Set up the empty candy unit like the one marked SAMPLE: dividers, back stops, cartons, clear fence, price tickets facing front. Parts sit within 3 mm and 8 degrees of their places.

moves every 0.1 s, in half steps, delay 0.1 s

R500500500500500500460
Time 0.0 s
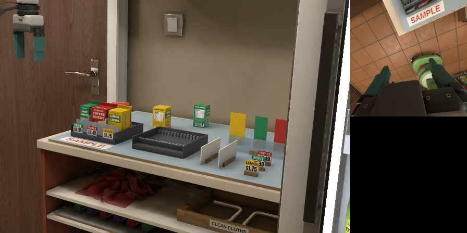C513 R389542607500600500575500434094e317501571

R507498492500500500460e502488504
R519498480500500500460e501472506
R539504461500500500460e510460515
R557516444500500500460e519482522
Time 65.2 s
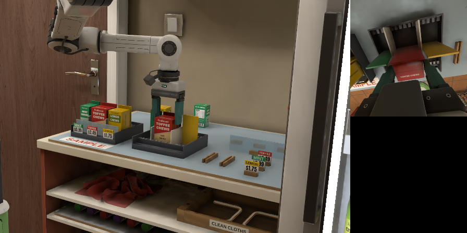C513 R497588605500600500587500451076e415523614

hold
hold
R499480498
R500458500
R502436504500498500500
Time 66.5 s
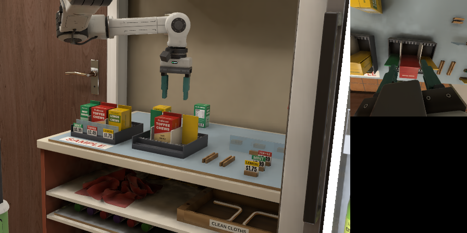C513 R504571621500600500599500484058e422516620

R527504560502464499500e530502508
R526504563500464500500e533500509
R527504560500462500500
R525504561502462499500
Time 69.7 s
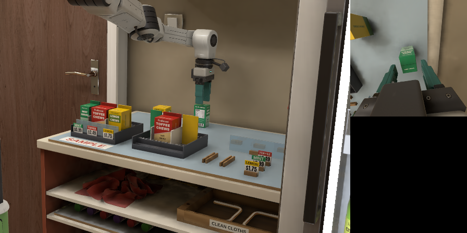C513 R530587681500600500543500590058e476512621

R499518498
R500510500
hold
hold
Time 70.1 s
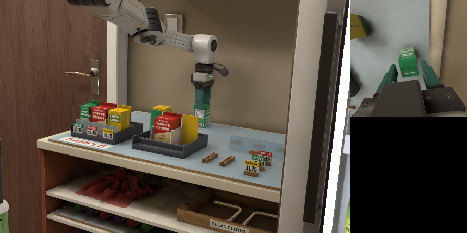C513 R530590681500600500544500590058e477513620

R498498501500500500479
hold
hold
hold
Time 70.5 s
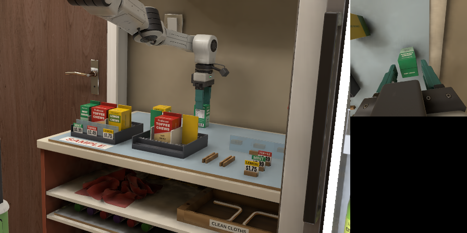C513 R530590681500600500544500590054e477513620

hold
hold
hold
hold
R499480498
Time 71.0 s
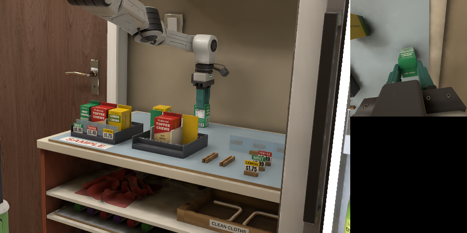C513 R530590681500600500544500590039e477513620

R497460495500504500500
R489442481500514500500e436488519
R477440465500522500500e413492522
R467450449500530500500e404502517
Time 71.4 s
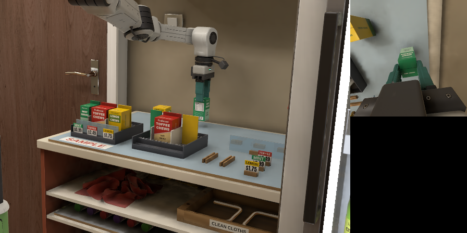C513 R527580678500600500551500586039e465512624

R464464442500536500500e409510510
R462476438498538501500e419512503
R460476439498538501500e427508500
R460476439498538501500e430502498
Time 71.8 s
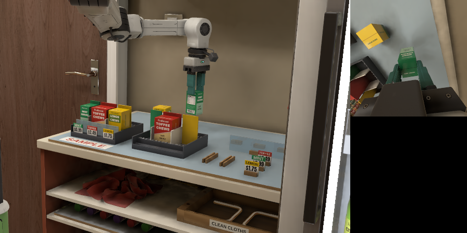C513 R519574666500600501572500570039e447513625

R462476438498538501500
R463476440497540499500
R463476440497540499500
R461478441500538500500
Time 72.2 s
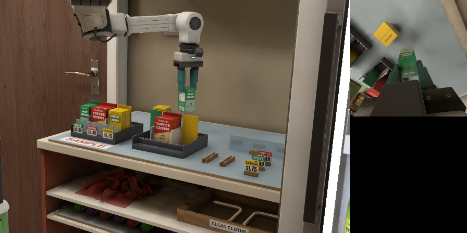C513 R511569653500600500588500547039e434514623

R462478438500538500500e447492492
R463476440498538501500
R463474440498538501500
R463476440498538501500
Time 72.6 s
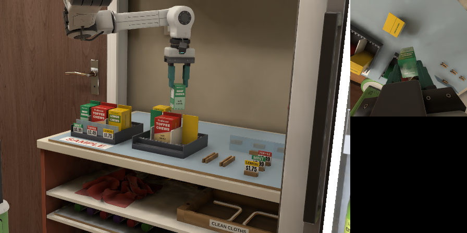C513 R503564641500600501598500521039e423513621

R461476441498538501500
R461476441500538500500
R463476440500538500500e456486488
R463476440498538501500e459482488
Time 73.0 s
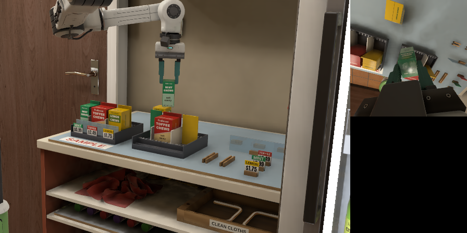C513 R495559628500600501600500494039e414511618

R464476442498538501500e460468490
R463476440498538501500e456452492
R461478441500538500500e459460488
R464490444500536500500e464484484
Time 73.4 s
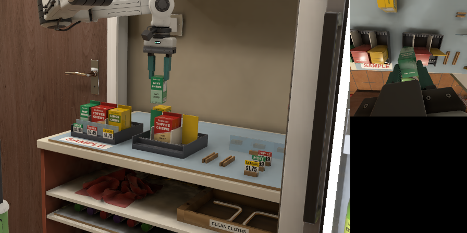C513 R487555616500600501594500467039e405504616

R467506449498532501500
R477532466498522501500
R490554483500510500500
R497558495
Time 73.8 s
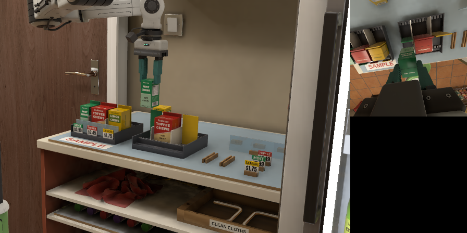C513 R482561609500600500587500451039e400507612

R499550498
R500534500
R502520499
R500508500
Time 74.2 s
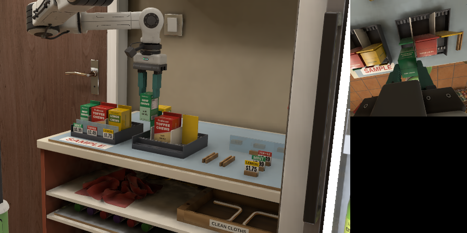C513 R482569608500600500587500451039e400512611

hold
hold
hold
R501506502498500501500
R504514503
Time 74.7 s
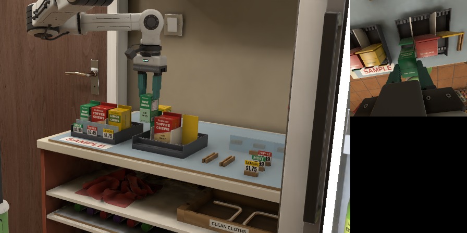C513 R482570609500600500587500452039e400513610

R505526506
R504534509499500498500e503512496
R502540513497500495500
R499540512497500493500
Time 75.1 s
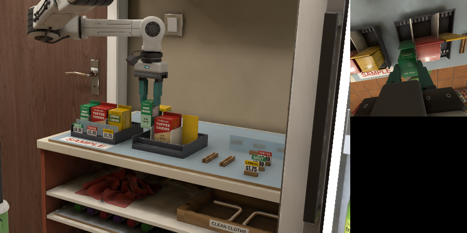C513 R483577610501600499587498451039e400516609

R499538507497500493500
R497534504497500493500
R496528502
R500522500
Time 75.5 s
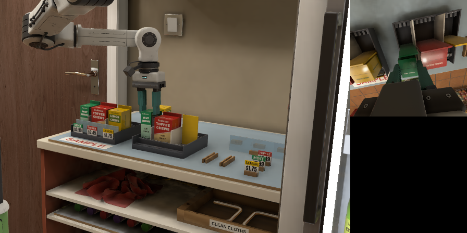C513 R482584612506600496587493452039e397520605

R502514499
R500506500
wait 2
R500500500
hold
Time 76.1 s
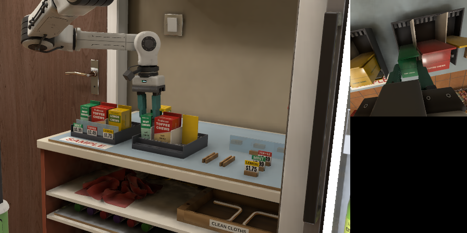C513 R483586611506600496587493452039e397521605

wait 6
R500500500500500500503
hold
R500496500
R500484500
R500472500
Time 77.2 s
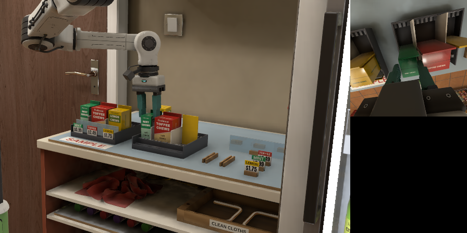C513 R483585612506600496587493452042e397521605

R498468501
R499472498
hold
R500496500
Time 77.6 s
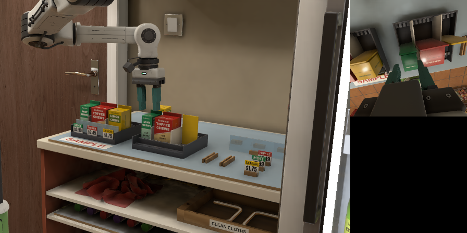C513 R482579611506600496587493452042e397519606

hold
hold
R500498500500498500528
R502494508500492500500
